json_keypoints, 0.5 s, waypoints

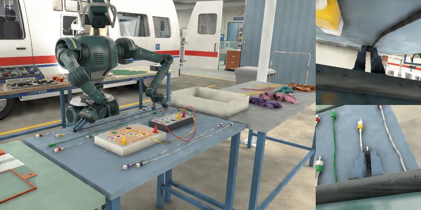R 213 -283 17, -1 -81 -58, -100 2 -1, 12. L 221 455 15, -3 81 -59, -100 -3 1, 12. Base. Camera 1469 -1053 523, -64 73 -25, 75 66 2
{"right": {"points": [214.1, -185.9, 86.9, 229.1, -283.5, 16.9, 197.3, -283.0, 16.6]}, "left": {"points": [224.6, 357.8, 85.7, 205.3, 454.5, 15.4, 237.1, 455.4, 15.1]}, "base": [0.0, 0.0, 0.000]}

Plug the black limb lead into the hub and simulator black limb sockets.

{"right": {"points": [218.1, -187.2, 150.6, 226.0, -275.1, 68.7, 206.0, -274.2, 68.2]}, "left": {"points": [235.4, 352.7, 146.9, 220.4, 440.1, 65.5, 240.2, 442.5, 66.8]}, "base": [0.1, 0.0, 0.000]}
